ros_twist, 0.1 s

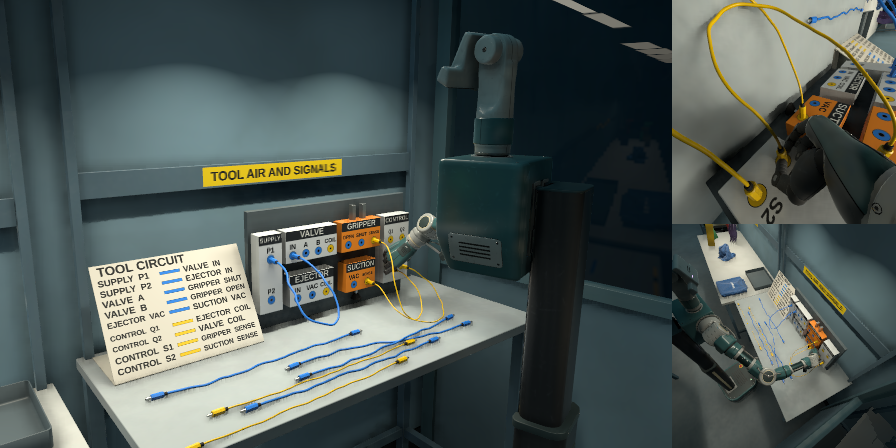R 588 -544 113, 65 -42 -63, 24 91 -35, 3, tips 20 34 106, 19 58 108, 6 45 63, -10 43 56, -22 42 51. Base. Camera -340 1050 661, 58 -79 -21, -81 -59 1

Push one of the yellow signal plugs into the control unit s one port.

twist: {linear: {x: -0.003, y: 0.000, z: 0.002}, angular: {x: 0.00, y: 0.00, z: 0.00}}
gripper: {position: 0.000}
thumb: {thumb_x: 0.000, thumb_y: 0.000, thumb_z: 0.000}
index: {index_x: 0.000, index_y: 0.000, index_z: 0.000}
middle: {middle_x: 0.000, middle_y: 0.000, middle_z: 0.000}
ring: {ring_x: 0.000, ring_y: 0.000, ring_z: 0.000}
little: {little_x: 0.000, little_y: 0.000, little_z: 0.000}
cmd_vel: {linear: {x: 0.000, y: 0.000}, angular: {z: 0.00}}
